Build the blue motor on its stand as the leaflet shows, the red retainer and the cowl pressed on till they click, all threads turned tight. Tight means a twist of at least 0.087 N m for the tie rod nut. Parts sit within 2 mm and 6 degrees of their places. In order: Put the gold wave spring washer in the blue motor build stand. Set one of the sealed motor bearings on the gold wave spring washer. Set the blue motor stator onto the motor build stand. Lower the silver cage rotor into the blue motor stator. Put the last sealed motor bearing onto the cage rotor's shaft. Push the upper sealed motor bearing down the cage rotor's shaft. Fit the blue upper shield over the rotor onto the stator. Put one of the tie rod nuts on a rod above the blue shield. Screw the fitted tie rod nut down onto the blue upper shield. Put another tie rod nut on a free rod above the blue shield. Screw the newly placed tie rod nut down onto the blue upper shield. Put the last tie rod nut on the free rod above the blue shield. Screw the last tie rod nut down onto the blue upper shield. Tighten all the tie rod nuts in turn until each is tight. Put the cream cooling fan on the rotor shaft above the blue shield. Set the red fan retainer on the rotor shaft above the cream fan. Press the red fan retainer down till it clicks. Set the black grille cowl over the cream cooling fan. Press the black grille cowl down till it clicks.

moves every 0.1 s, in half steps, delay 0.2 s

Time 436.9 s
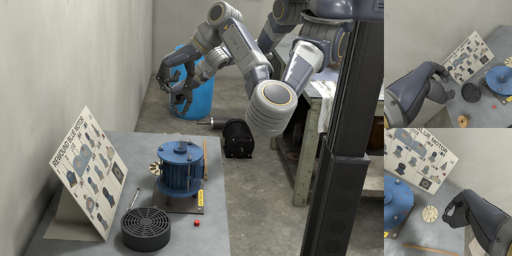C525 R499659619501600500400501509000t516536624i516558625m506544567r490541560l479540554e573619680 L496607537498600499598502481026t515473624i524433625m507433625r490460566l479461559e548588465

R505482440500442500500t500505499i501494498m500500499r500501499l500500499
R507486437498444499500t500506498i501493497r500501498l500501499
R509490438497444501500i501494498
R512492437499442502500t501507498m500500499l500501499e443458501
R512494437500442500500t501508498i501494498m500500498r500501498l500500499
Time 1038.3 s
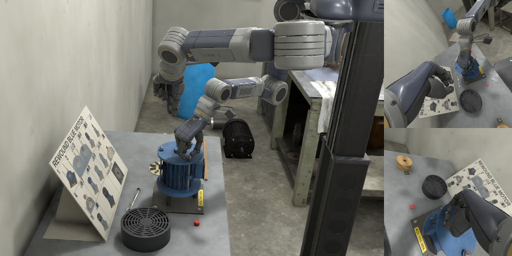C525 R508676566500600500419500442000t517536607i519555609m507545562r490543556l478542551e583640636 L495619529500600500514500401003t515462625i523445625m506444625r490460566l479461559e556552457

R503500502499514502500
hold
hold
hold
hold
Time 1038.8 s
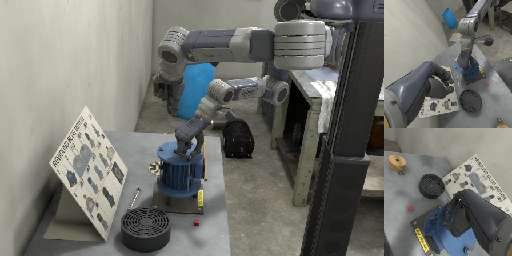C525 R508676566500600500414500449000t517536607i519555609m507545562r490543556l478542551e584640636 L495619529500600500514500401003t515462625i523445625m506444625r490460566l479461559e556552458

hold
hold
hold
hold
R503500502500510500500
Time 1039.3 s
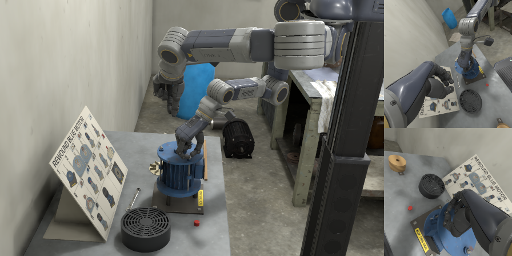C525 R508676566500600500414500449000t517536607i519555609m507545562r490543556l478542551e584640636 L495619529500600500514500401003t515462625i523445625m506444625r490460566l479461559e556552458

R503500502500518500500
R503500502500512500500
R503500502500504500500
hold
hold
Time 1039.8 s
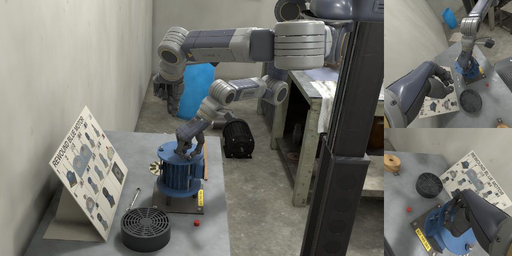C525 R508676566500600500410500456000t516536607i519555609m507545562r490543556l478542551e583640636 L495619529500600500514500401003t515462625i523445625m506444625r490460566l479461559e556552458

hold
R503500502500510500500
R503500502500518500500
R503500502500514500500
hold
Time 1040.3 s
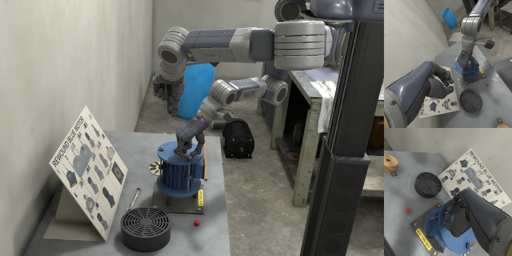C525 R508676566500600500409500459000t516536607i519555609m507545562r490543556l478542551e583640636 L495619529500600500514500401003t515462625i523445625m506444625r490460566l479461559e556552458

Rt504523483i506476478
Rt504523484
R504500500
R504500500500506500500
R504500500500514500500
hold
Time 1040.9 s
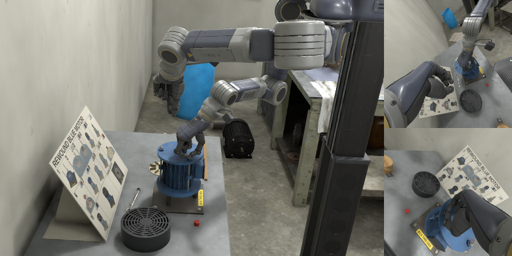C525 R508676566500600499406500466000t517538606i519555609m507545562r490543556l478542551e582640636 L495619530500600500514500401003t515462625i523445625m506444625r490460566l479461559e556552458

hold
hold
Rt504519488i506478482
Rt503515491i504481485
Rt503513492i504483487
Rt503511494i504485489
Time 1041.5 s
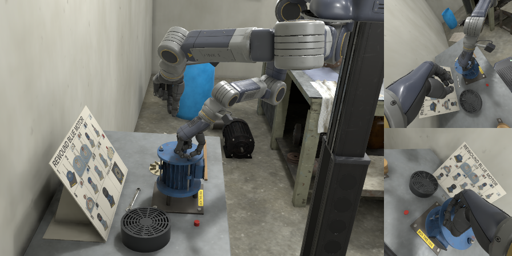C525 R508676566500600499404500471000t517538606i519555609m507545562r490543556l478542551e581640635 L495619530500600500514500401003t515462625i523445625m506444625r490460566l479461559e556552458

Rt502510495i503486490
Rt502509495i503487490
Rt502508496i503488491
hold
Rt501506498i502491494
R504500500500500500500t501502499i501497498
Rt500499500i500501500
Rt500498500i500502500
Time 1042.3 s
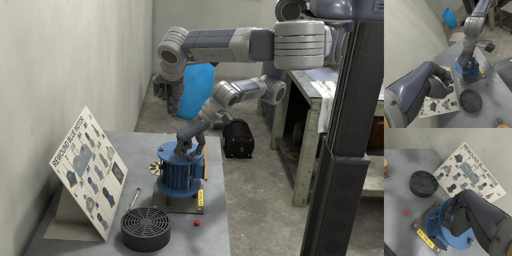C525 R508676566500600500404500471000t517537606i519555609m507545562r490543556l478542551e581640635 L495619530500600500514500401003t515462625i523445625m506444625r490460566l479461559e556552457

Rt500496500i499504500
Rt500495501i499504500
Rt500494501i499509499m500499505r500498504l501498504
Rt500497500i499506499m500499506l500499503
Rm499501507r500498507l501498506
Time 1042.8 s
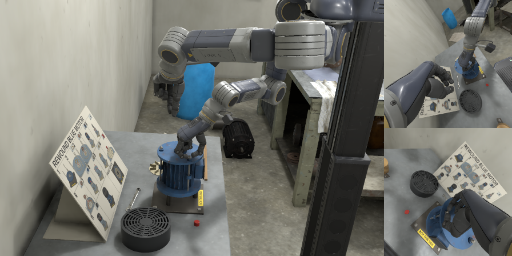C525 R509677566500600500404500471003t517534606i518558609m507545562r490543556l478542551e581640635 L496619529500600500514500401003t515462625i523445625m506444625r490460566l479461559e556552458

Rm499500506r500500504
Ri500499500m500500505r500500503l500500503
Ri500499500m500499504r500500502l500500502
Rt500500501m500500502r500500502
Rm500500502r500500502
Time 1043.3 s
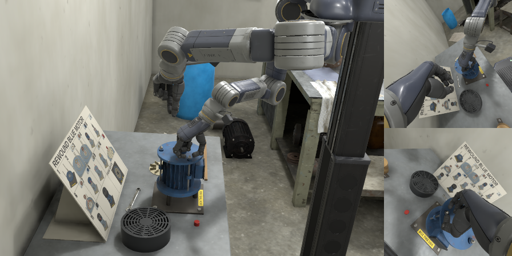C525 R508677566500600500404500471009t517531606i518564608m506544572r490541563l478539557e581640635 L495619529500600500514500401003t515462625i523445625m506444625r490460566l479461559e556552458

Rm500500501r500500502l501500501
R503498502500498500500
R503498502500484500500r500499501l501500501
R502500501500470500500
R501500503500466500500
R502498501499466502500
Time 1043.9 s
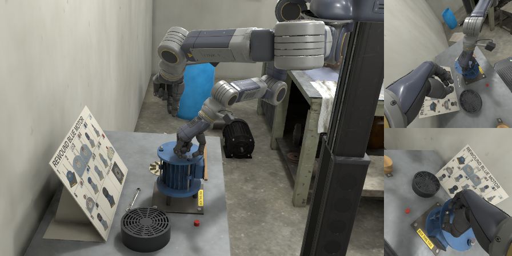C525 R508676566500600500406500466008t517530607i518564608m506544574r490541566l479539559e582640635 L495619529500600500514500401003t515462625i523445625m506444625r490460566l479461559e556552458

R502498501499464502500
R502500501500464500500
R501500503500466500500
R502500501500464500500
R502500501500464500500e470494519
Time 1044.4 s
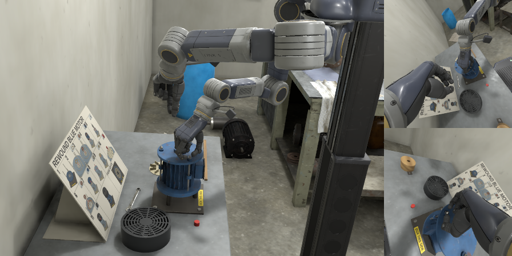C525 R508677566500600500424500435008t517530607i518564608m506544574r490540566l479539559e583640636 L495619529500600500514500401003t515462625i523445625m506444625r490460566l479461559e556552458

R502500501500464500500
R501500503500466500500
R502498501500466500500
R502498501500464500500
R503498502498466499500
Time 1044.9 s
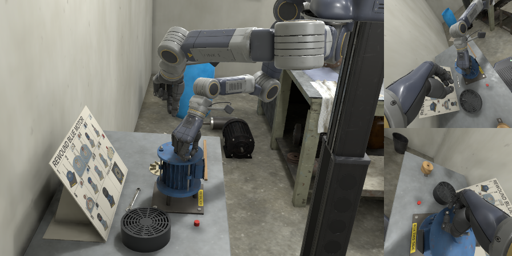C525 R508677565500600500450500413008t517530607i518564608m506544574r490540566l479539559e576638640 L495619530500600500514500401003t515462625i523445625m506444625r490460566l479461559e556552458

R503500502498480499500
hold
hold
hold
Rt500505500i500495500
hold
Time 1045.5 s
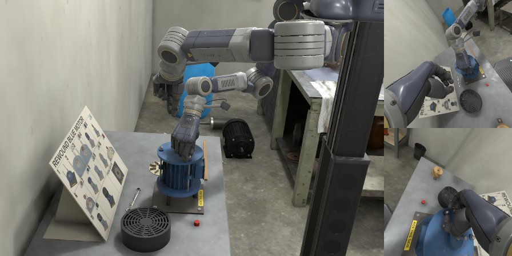C525 R508677565500600500468500405008t517530607i518564608m506544574r490540566l479539559e570637643 L495619530500600500514500401003t515462625i523445625m506444625r490460566l479461559e556552457

Ri500495500
Ri501495500
Ri500495500
Rt501501500i501495500
Rt500502500i500495500
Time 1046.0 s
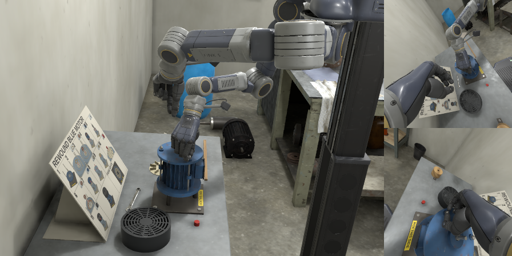C525 R508677565500600500468500405001t517535607i518558608m506544574r490540566l479539559e570637643 L495619529500600500514500401003t515462625i523445625m506444625r490460566l479461559e556552458

Rt500499499i500499499
R503500502t500502498i500497498m500500499r500500499
Rt501504496i501495496m500500497r500500497l500500497
Rt501505497i501494496
Rm500500497r500500497
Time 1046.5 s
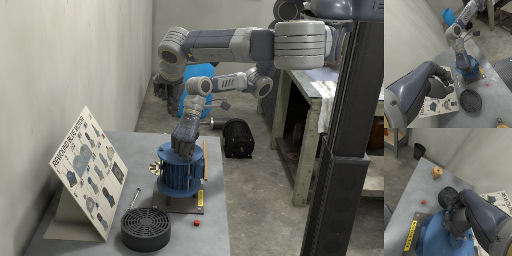C525 R508677565500600500467500405000t517535607i519556609m506544574r490540566l479539559e570637643 L495619529500600500514500401003t515462625i523445625m506444625r490460566l479461559e556552457

Rm500500497r500500497l501500498
Rm500500497r500500497l501501498
Rm500500497r500500497l501501498
Rm500500497r500500497l500500498
hold
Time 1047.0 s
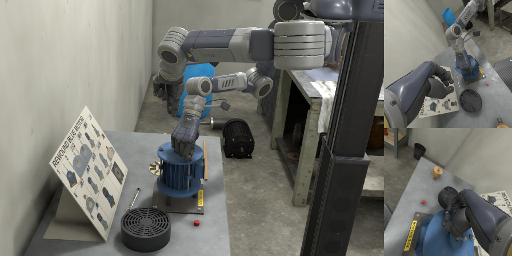C525 R508677565500600500468500405000t517535606i519555608m506544570r490540562l479539556e570637643 L495619529500600500514500401003t515462625i523445625m506444625r490460566l479461559e556552457

Rm500500497r500501497l500500498
hold
hold
Rm500501498r499501499l500501499
hold
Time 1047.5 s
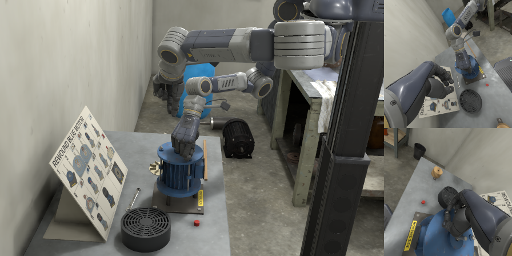C525 R508677565500600500468500405000t517535606i519555608m507544565r491541557l479540552e570637643 L495619529500600500514500401003t515462625i523445625m506444625r490460566l479461559e556552457

hold
Rr500502499l500501499
hold
hold
hold
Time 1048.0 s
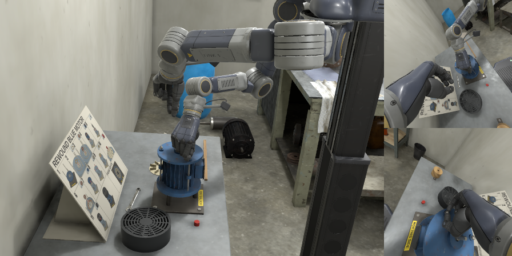C525 R508677565500600500468500405000t517535606i519555608m507545563r490542556l478541551e570637643 L495619529500600500514500401003t515462625i523445625m506444625r490460566l479461559e556552457

hold
hold
hold
hold
hold
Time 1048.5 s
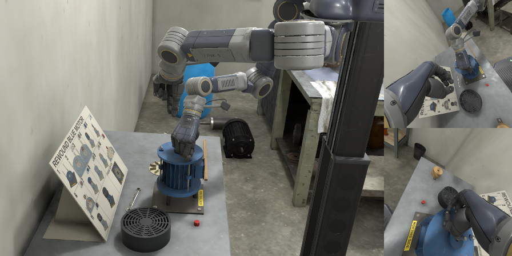C525 R508677565500600500468500405000t517535606i519555608m507545563r490543556l478542551e570637643 L495619529500600500514500401003t515462625i523445625m506444625r490460566l479461559e556552457

Rt501509495i502490494m500500501r500500501l500500501
Rt502515492i503486491
Ri503485490
Rt502516491m500500499
Ri503484490r500500499l501500499
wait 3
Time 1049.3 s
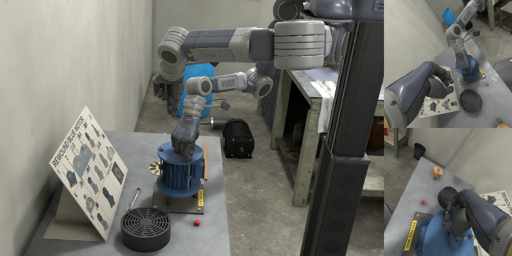C525 R508677565500600500467500405000t518536606i519556608m507545563r490543557l478542552e570637643 L495619529500600500514500401003t515462625i523445625m506444625r490460566l479461559e556552457

hold
Rt503518489i504482487
Rt503524483i505477481
Rt504524483
Rt504525482i506476480
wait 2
R503500502500512500500
R503500502500526500500
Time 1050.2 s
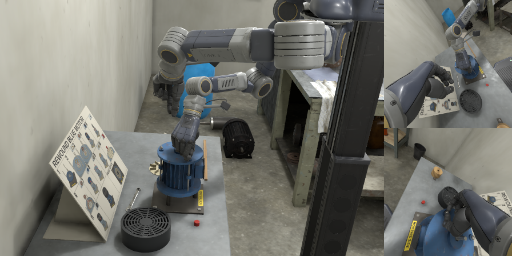C525 R508677565500600500467500405000t517536607i519556609m507545563r490543556l479542551e570637643 L495619529500600500514500401003t515462625i523445625m506444625r490460566l479461559e556552457

R502500504500532500500
R502500504500530500500
R502500504501520503500
hold
R502500504500502500500
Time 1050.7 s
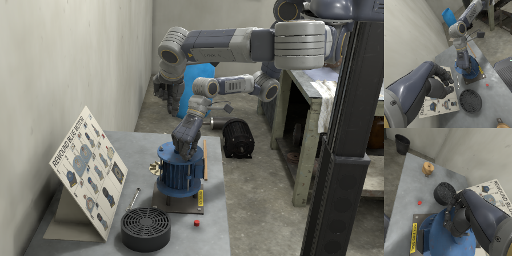C525 R508677565500600500447500415000t516536607i519556609m507545563r490543556l479542551e576638640 L496619529500600500514500401003t515462625i523445625m506444625r490460566l479461559e556552457

hold
R503500502500502500500
R503500502500512500500
R502500504500522500500
R502500504500526500500
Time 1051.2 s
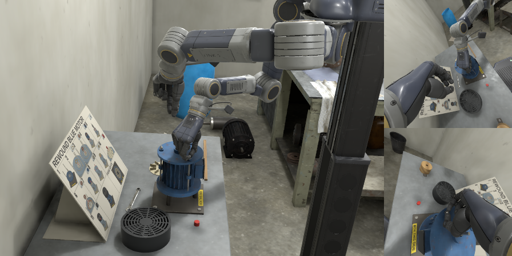C525 R508677565500600500444500417000t516536607i519556609m507545563r490543556l479542551e577639640 L495619529500600500514500401003t515462625i523445625m506444625r490460566l479461559e556552458

R502500504500526500500
R503500502500516500500
hold
hold
hold
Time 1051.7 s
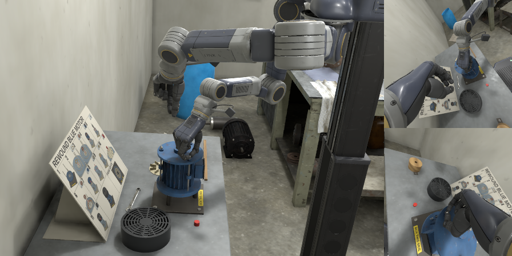C525 R508677565500600500430500429000t516536607i519556609m507545563r490543556l479542551e581639637 L495619529500600500514500401003t515462625i523445625m506444625r490460566l479461559e556552458

R503500502499516502500
R502500504499528502500
R503500502500522500500
R503500502
hold
hold
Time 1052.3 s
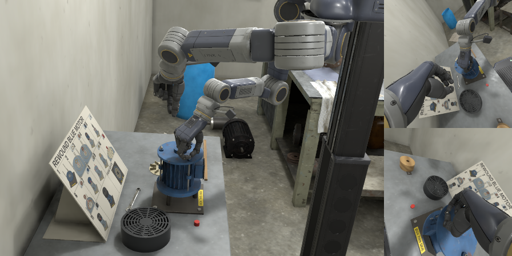C525 R508677566500600500421500439000t516536607i519556609m507545563r490543556l479542551e583640636 L496619529500600500514500401003t515462625i523445625m506444625r490460566l479461559e556552458

R503500502500512500500
R503500502500522500500
hold
R503500502500504500500
hold
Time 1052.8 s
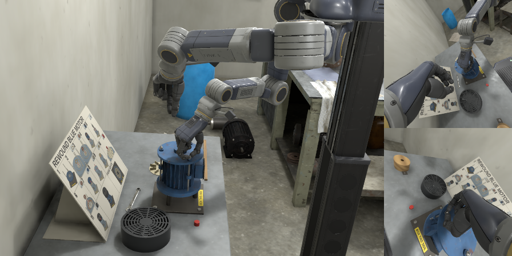C525 R508677566500600500416500446000t516536607i519556609m507545563r490543556l479542551e583640636 L495619529500600500514500401003t515462625i523445625m506444625r490460566l479461559e556552458

hold
R503500502500510500500
R503500502500518500500
R503500502499514502500t506525482
hold
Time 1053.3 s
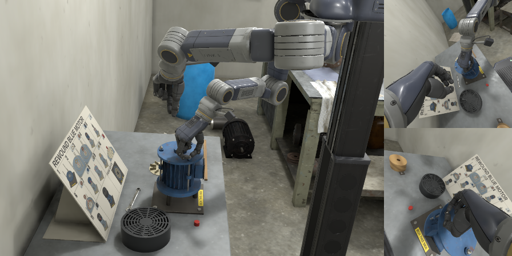C525 R508677566500600500413500450000t516536607i519556609m507545563r490543556l479542551e583640636 L495619529500600500514500401003t515462625i523445625m506444625r490460566l479461559e556552458

R503500502
hold
hold
R503500502501508498500
R503500502500514500500
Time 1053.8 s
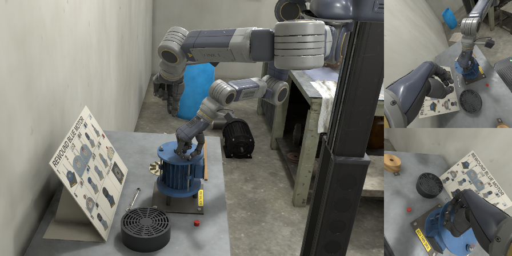C525 R508677566500600500410500456000t517536607i519556609m507545563r490543556l479542551e584640635 L495619530500600500514500401003t515462625i523445625m506444625r490460566l479461559e556552458

R503500502500510500500
R503500502500504500500
hold
hold
R503500502500506500500
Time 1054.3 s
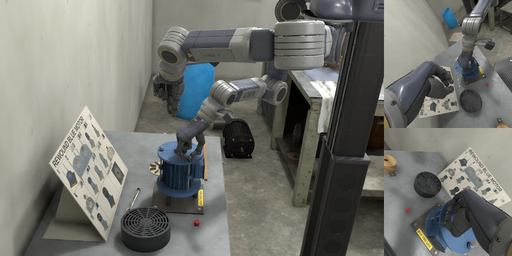C525 R508677566500600500408500462000t516536607i519556609m507545563r490543556l479542551e582640635 L495619529500600500514500401003t515462625i523445625m506444625r490460566l479461559e556552457

R503500502500512500500
hold
hold
hold
Rt506522485i505478484
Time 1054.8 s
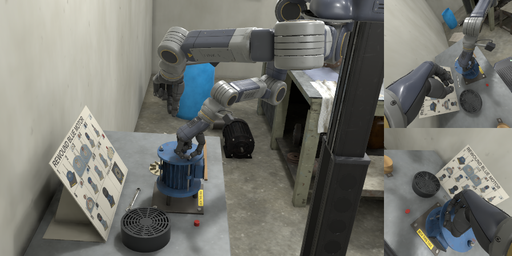C525 R508676566500600500406500466000t516536607i518556609m507545563r490543556l479542551e582640635 L495619529500600500514500401003t515462625i523445625m506444625r490460566l479461559e556552457

Rt506519488i504481487
Rt506517490i504483489
Rt506515491i503485490
Rt505514492i503486491
Rt505513493i503487492
Rt505512493
Ri503488492
Rt504509495i502491494
Rt501503499i501497499
R504500500499502502500t500499500i500501500
Rt500498500i500502500
Rt500496500i499504500
Rt500495500i499505500
R501498503t500496500i499507499m500499505r500500503l500498504
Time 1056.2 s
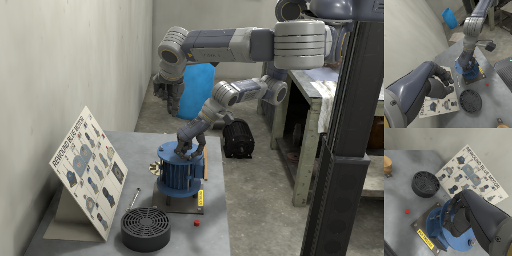C525 R508677566500600500406500467001t517535607i519557609m507545563r490543556l479542551e582640635 L495619529500600500514500401003t515462625i523445625m506444625r490460566l479461559e556552457

Rt501498500m500498507r500499504l500499503
Ri500502499m500498508r500498507l501498506
Rm500500506r500499504l500499503
Rm500501504r499501504l500500503
Rm500501503r500500502l500500502
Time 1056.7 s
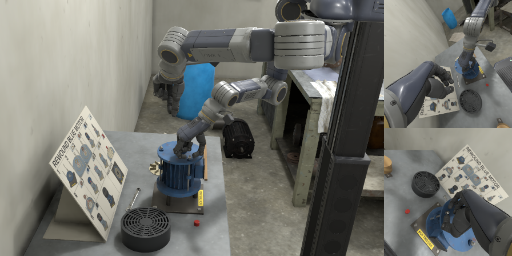C525 R508677566500600500406500467008t517530607i518564608m507542570r490541561l479540555e582640635 L495619529500600500514500401003t515462625i523445625m506444625r490460566l479461559e556552458

Rr500500502
hold
Rr500499501l500500501
R502496504i500501500r500499501
R503476507501496498500r500499501
R503454514501490498500l501499501
R506440541500476500500r500500501
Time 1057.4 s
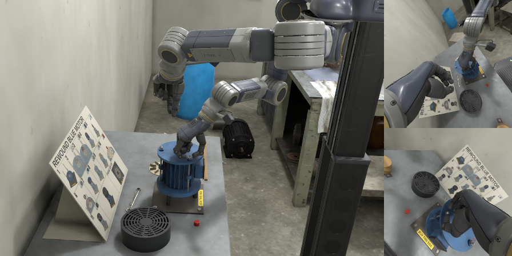C525 R508676566500600500406500467008t517530607i518564608m507543574r490541565l478540559e582640635 L495619529500600500514500401003t515462625i523445625m506444625r490460566l479461559e556552458

R509438571500464500500
R511454591500458500500
R510478597502456501500
R501516584502456501500
R493548563500458500500
